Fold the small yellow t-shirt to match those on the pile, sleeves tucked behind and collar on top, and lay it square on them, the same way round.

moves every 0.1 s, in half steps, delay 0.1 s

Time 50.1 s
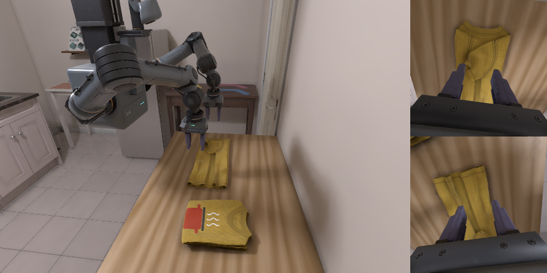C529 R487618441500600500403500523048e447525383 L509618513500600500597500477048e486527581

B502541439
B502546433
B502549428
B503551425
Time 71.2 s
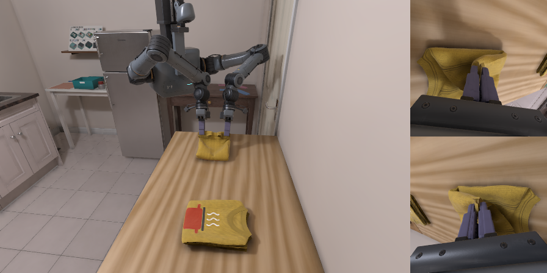C529 R493637507499587451511548587008e448528510 L526637503489587452488451413007e580545585

R501532516486500502500 L501532516486500502500
R502530514488500501500 L502530514488500503500
R501526512491500500500 L502526510488500501500
R501520507491500500500 L502522510491500500500
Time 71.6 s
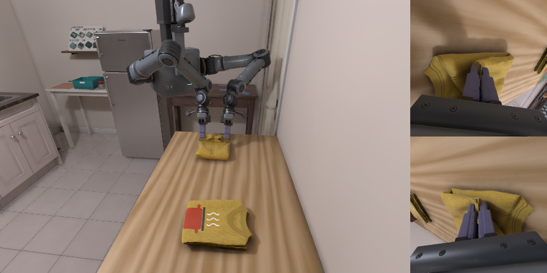C529 R493644511498582443511557582008e459534517 L526644507487582444490443419007e585553591

R499512506 L500514504
hold
hold
L500498500
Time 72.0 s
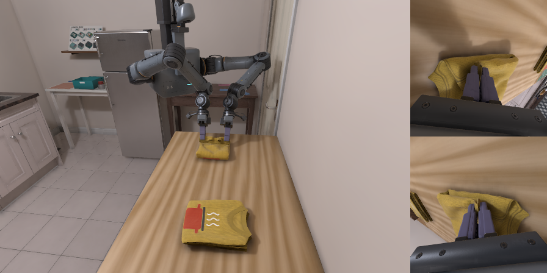C529 R494647512498580440511560579008e462537520 L527648508487580441490440421007e586556593

hold
R500500500500500500514 L500500500500500500515
hold
hold
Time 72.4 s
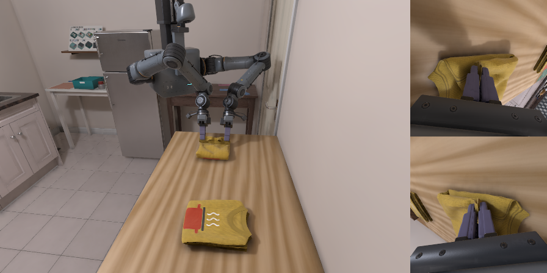C529 R493647512498580440511560580008e462537519 L527647508487580441490440421007e586556593

hold
hold
hold
hold
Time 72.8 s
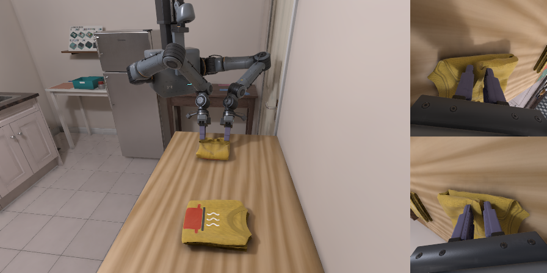C529 R493647512498580440511560580022e462537519 L527647508487580441490440421022e586556593

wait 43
L501500503
R501502507 L501502507
R502506514 L502504514
R502506519 L502506519e504498511
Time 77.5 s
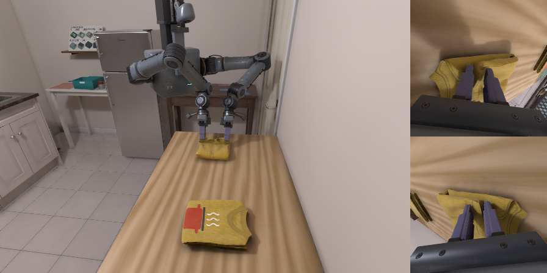C529 R494648514498580440511560579022e463537520 L527648509487580441490440421022e587557594

R503506521 L502506521
R503504521502500501500 L503504521503500499500
R503504523 L504504524e509514519
R503502528504500500500 L503500528504500500500e511518525
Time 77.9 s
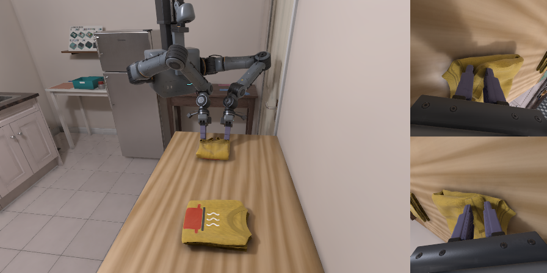C529 R494649518498580441510559580022e465538522 L527649513488580442489441420022e587556596

R503500532507500499500 L504500530507500499500e508508521
R504496528510500498500 L503496528509500500500
R503492521512500499504 L503494521512500499504
R502484514514500498500 L502486514514500498500
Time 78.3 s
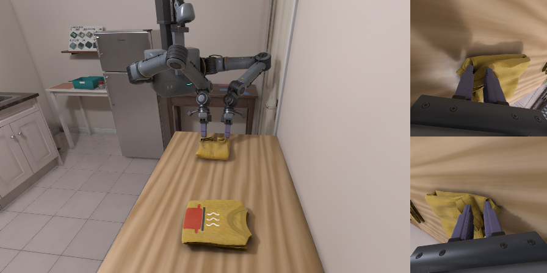C529 R495648525499584447511553584022e464538522 L528648520488584447489446416022e589557601

R501476507519500498508 L501478507519500498508
R501468503523500497500 L501466503523500497500
R500460500524500496505e440468454 L500458500524500496505
R500452491523500497500e435466459 L499452493524500496500
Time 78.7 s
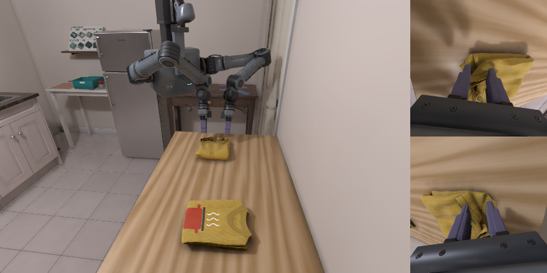C529 R495642526500591459512541590035e457534515 L528642521490591459488458410035e587551597

R498450486521500498505 L498450486523500497505
R498448475521500497500 L497448474521500498500
R495448467520500496504 L495448467519500498504e462454458
R493454462519500498500 L493456462519500498500
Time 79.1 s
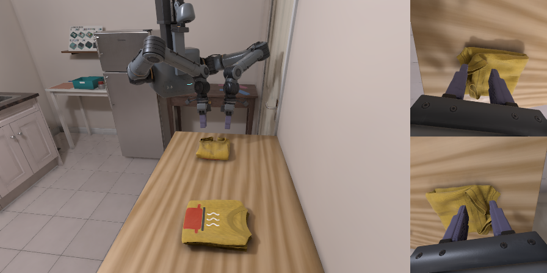C529 R495631522503597474512525596044e442528506 L528631517491596475488474404044e581541589

R493464462516500499504 L495464463517500497504
R496474461516500499500 L496472461517500497500
R496480461514500498503 L494478460514500498503
R495484458513500500500 L492484459512500497500
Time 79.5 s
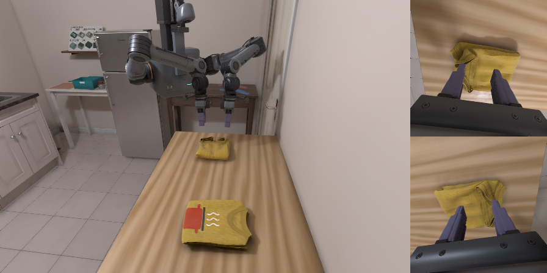C529 R494623512504599488513512599051e426526498 L527623508493599489487488402051e569534576

R494488460512500499503 L494488460512500499503
R494490460510500498500e469500490 L494490460512500499500
R493492462510500498500 L495492463510500498500
R494494464509500500500 L494496464507502499500
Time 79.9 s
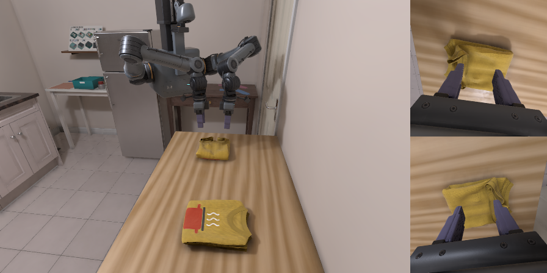C529 R493621504505600495512504599054e420527496 L525621500494600496487496401054e562533569

R496498470507500499500 L496498470507500499500
R499500482 L499498482
L499500493500500500503
hold
